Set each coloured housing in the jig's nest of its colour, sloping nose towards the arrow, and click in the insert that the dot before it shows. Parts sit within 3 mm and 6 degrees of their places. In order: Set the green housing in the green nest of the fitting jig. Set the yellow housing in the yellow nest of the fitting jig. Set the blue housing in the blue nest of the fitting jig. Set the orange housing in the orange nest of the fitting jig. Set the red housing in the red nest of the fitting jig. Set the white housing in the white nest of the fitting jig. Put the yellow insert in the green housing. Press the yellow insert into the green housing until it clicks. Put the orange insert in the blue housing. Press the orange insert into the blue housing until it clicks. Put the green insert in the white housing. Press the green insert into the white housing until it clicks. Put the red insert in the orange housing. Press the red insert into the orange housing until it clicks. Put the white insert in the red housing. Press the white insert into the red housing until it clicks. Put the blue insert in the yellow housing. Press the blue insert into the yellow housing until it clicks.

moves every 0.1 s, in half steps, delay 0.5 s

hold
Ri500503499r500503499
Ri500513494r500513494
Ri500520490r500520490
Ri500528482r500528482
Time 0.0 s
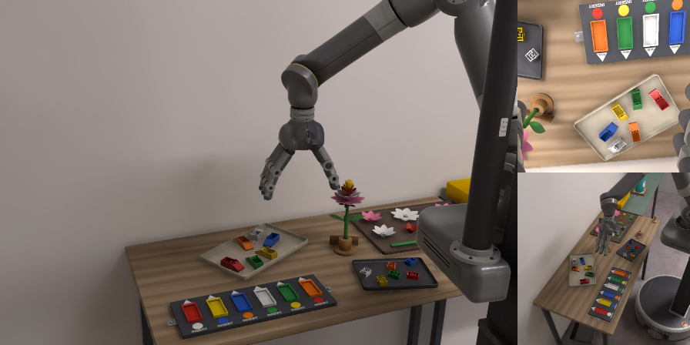C521 R529642591500600500402500480152t500408676i530590678m500590678r470590678e605521556

Ri500522485r500522485
Ri500515489r500515489
Ri500508494r500508494
hold
Rt500501500m500499500
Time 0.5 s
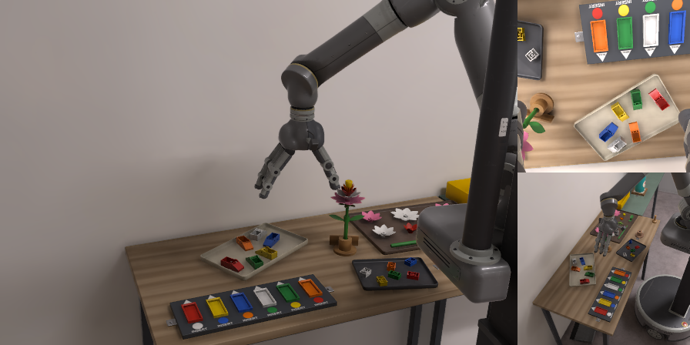C521 R529642591500600500402500480152t500408676i530605672m500590678r470605672e605521556

R498494501t500509500m500491500
R497484502t500512500m500488500
R492472506500498500500t500511500m500489500
R487462509500496500500t500509499m500490499
R482462513498494501500t500508499m500489499
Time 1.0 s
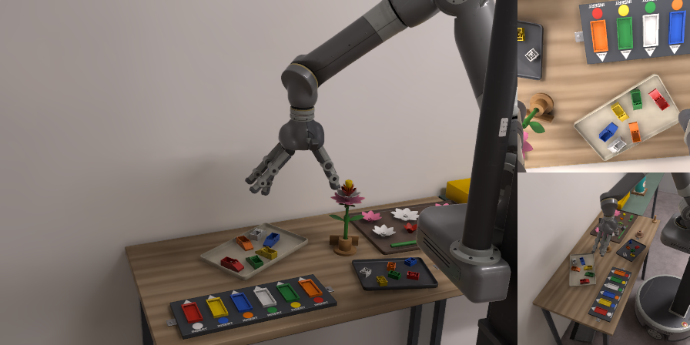C521 R529642591500600500402500480152t500407676i530624658m500590678r470624658e605521556

R477470516500494503500t500507500m500489500
R476482517501494502500t500507500m500488500
R477494516500494500500t500507500m500488500
R477500516498494501500t500508500m500488500
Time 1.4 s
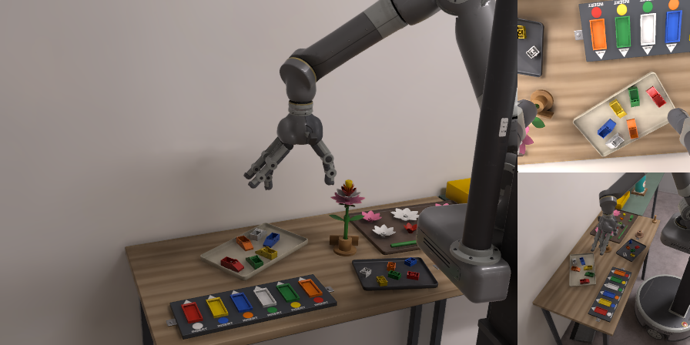C521 R527637592500600500402500479135t500419676i530623658m500577679r470623658e606521556

R477500516498494501500t500508500m500488500
R477500516501494502500t500508500m500488500
R476500515501494502500t500509500m500488500
R476500515498494501500t500509500m500488500
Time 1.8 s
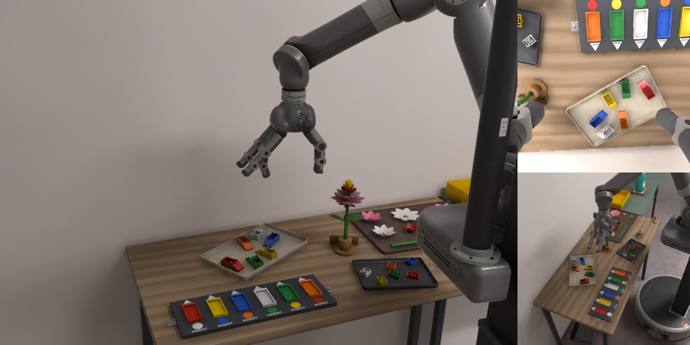C521 R522631596499600500403499474113t500427676i530623658m500564678r470623658e605521557

R476500517500494503500t500510500m500488500
R477500516501494502500t500510500m500488500
R479500515501494502500t500509500m500488500
R477500516498494501500t500511500m500495500
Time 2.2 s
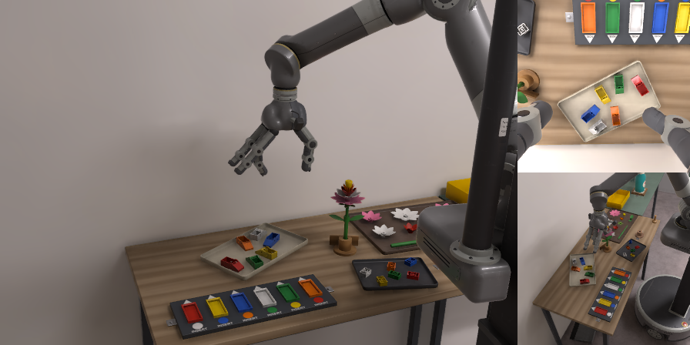C521 R517632599498600499405498470091t500436676i530623658m500549678r470623658e601524561

R476500517498494501500t500511500m500495500
R477500516501494502500t500512500
R476500515501494502500t500512500
R476500515500494503500t500513499
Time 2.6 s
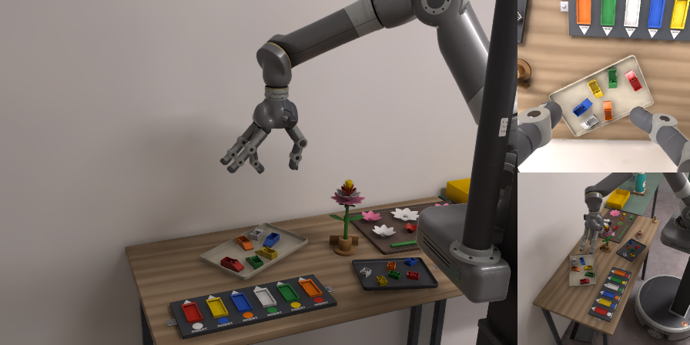C521 R511631603497600499406497465066t500446676i530623658m500536678r470623658e598527564

R476500517500494503500t500503499i500501499m500494499r500501499
R480500517500494500500t500508498i500498502m500485496r500498502
R482498513500494500500t500502499i500501499m500497499r500501499
R487500509t500508499i500499500m500494498r500499500
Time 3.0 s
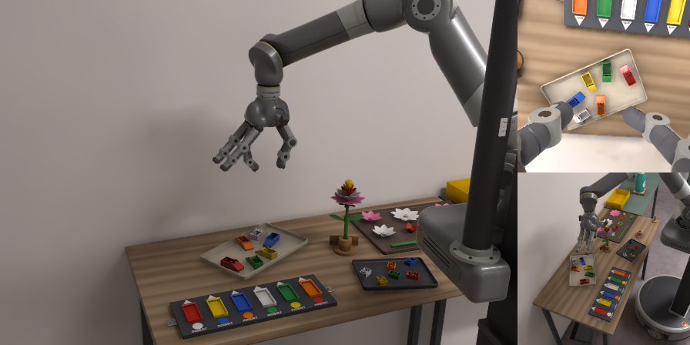C521 R506632606497600499408497461049t500458676i530623658m500530678r470623658e594531568

R490500507500498503500t500502501i500503497m500509502r500503497
Ri500504496r500504496
Ri500505496r500505496
Ri500505496r500505496
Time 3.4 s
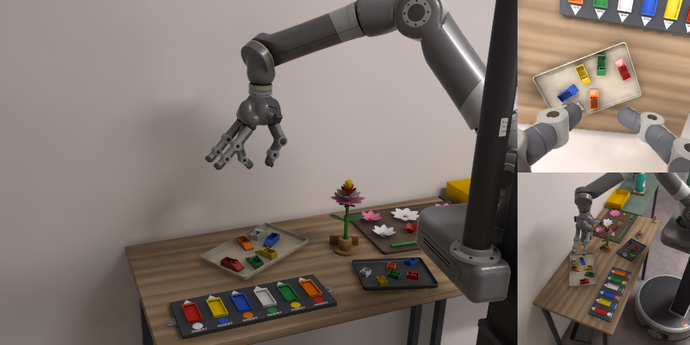C521 R501632610496600498410496456031t500466675i530622659m500521676r470622659e590535571

hold
Ri500501499r500501499
R500502500i500501499r500501499
R500510500e497510500
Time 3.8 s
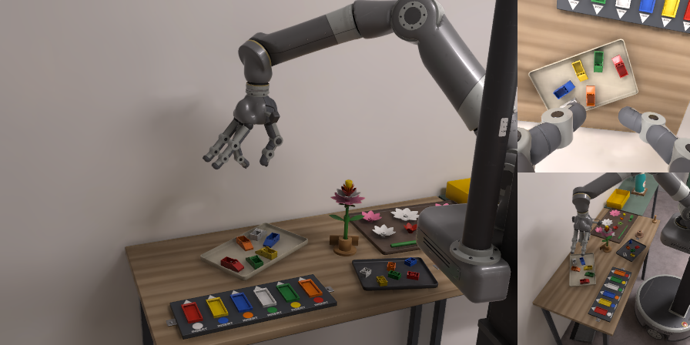C521 R499632611495600497411495455034t500469676i530621660m500527677r470621660e589537572

R500520500e499522498
R500528500e499532498
R500536500e500538500
R500546500e498542501
R500554500e497544502
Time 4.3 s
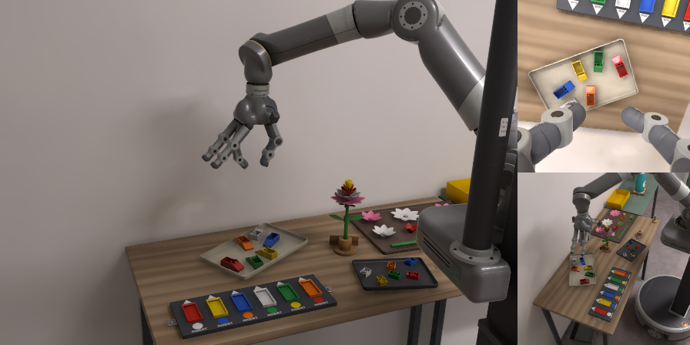C521 R499632611495600497411495455036t500469676i530623658m500528678r470623658e589537572

R500546500e498542501
R502538499e500540500
R502536499e500540500
R500540500e500542500
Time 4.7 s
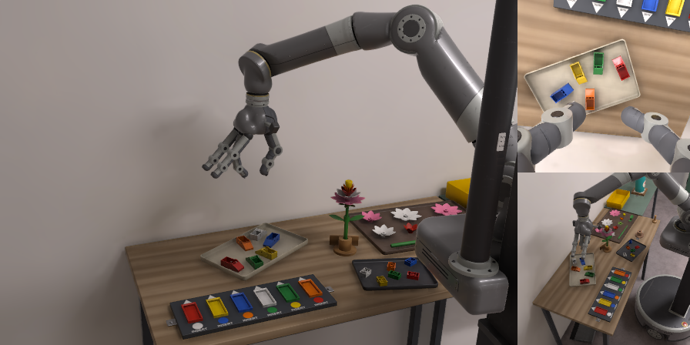C521 R499640611495600497411495455036t500469676i530623658m500528678r470623658e589543572

R501540502e500542500
R501542502e500542500
R500542500e498542501
R500542500e498542501
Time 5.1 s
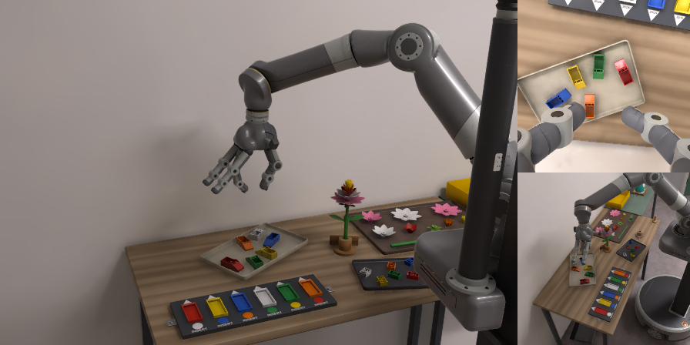C521 R499650611495600497411495455036t500469676i530623658m500528678r470623658e588553572

R500538500e500540500
R502538499e500540500
R502540499e500540500
R500540500e500540500
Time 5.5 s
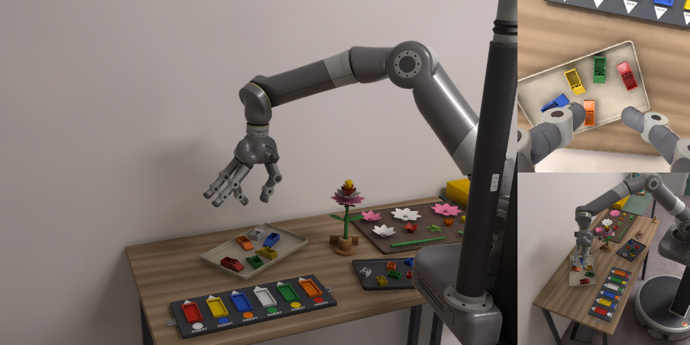C521 R499659611495600497411495455036t500469676i530623658m500528678r470623658e588562572

R500538500e500540500
R500540500e500542500
R500542500e498542501
R500540500e500540500
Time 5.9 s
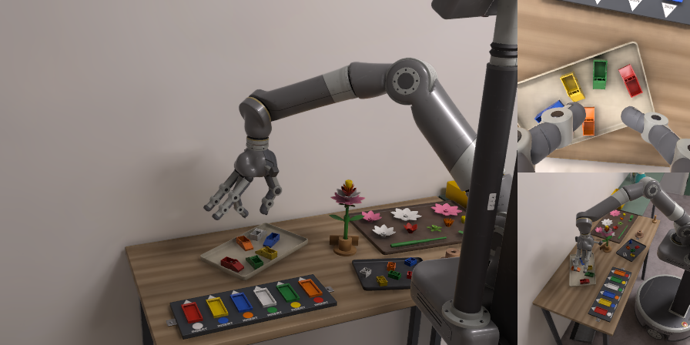C521 R499669611495600497411495455036t500469676i530623658m500528678r470623658e588571572

R502538499e500540500
R502538499e500540500
R500532500e499538498
R500524500e500534497
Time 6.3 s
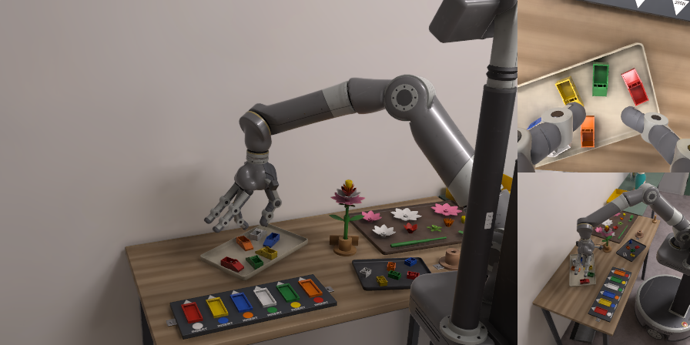C521 R499678611495600497411495455036t500469676i530623658m500528678r470623658e588581572

R500514500e500522500
hold
hold
hold
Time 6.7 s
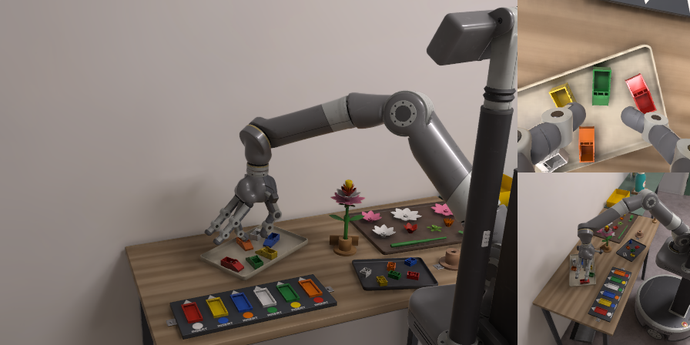C521 R499687611495600497411495455036t500469676i530623658m500528678r470623658e588590572

hold
hold
R502530503502500499500
R503558505
